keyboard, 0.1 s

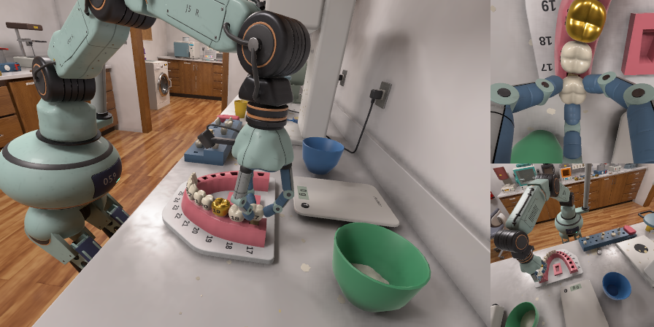R 36 248 343, -1 100 -1, 63 1 78, 22, tips 0 -19 146, 17 10 146, -16 10 145. Base. Camera 326, 3 43 90, 100 -7 0

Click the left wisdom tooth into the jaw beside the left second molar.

> f5 x15
